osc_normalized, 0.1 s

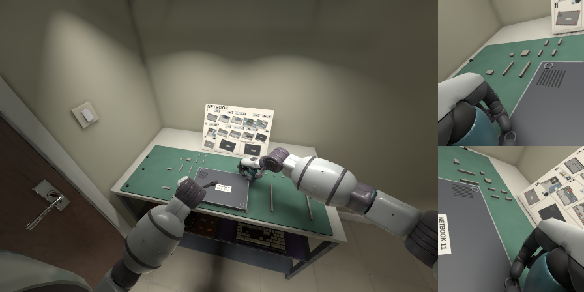R 691 -2 30, -2 5 -100, 66 75 3, 5, tips 24 39 133, 27 74 135, 9 56 78. L 519 244 30, 10 -5 -99, -65 -76 -2, 5, tips 24 -40 133, 27 -75 135, 8 -56 78. Base. Head 13 41. Camera 131 19 722, 74 17 -66, 22 -98 0

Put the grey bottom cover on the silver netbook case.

[-0.001, 0.000, 0.008, 0.000, 0.000, 0.000, 0.85, 0.000, -0.009, 0.000, -0.003, 0.013, 0.000, 0.000, -0.003, 0.013, 0.000, 0.000, 0.009, 0.000, 0.000, 0.000, 0.85, 0.000, 0.011, 0.000, -0.003, -0.009, 0.000, 0.000, 0.000, 0.000, 0.000, 0.000, 0.000, 0.000, 0.000]
